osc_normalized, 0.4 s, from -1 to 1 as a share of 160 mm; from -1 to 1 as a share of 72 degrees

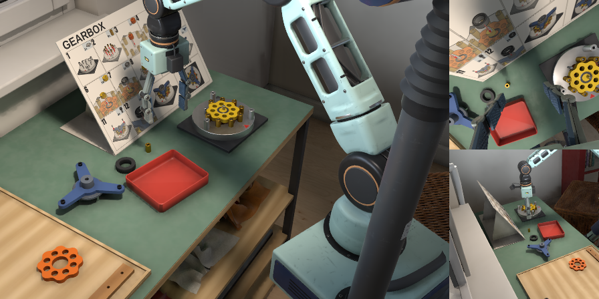R 599 53 111, 0 1 -100, 0 -100 -1, 86. Base. Camera -346 660 903, 59 -50 -63, -62 -78 4

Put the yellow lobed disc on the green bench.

[-0.118, -0.527, 0.004, -0.001, 0.001, -0.432, -0.25, 0.000, 0.000, 0.000]
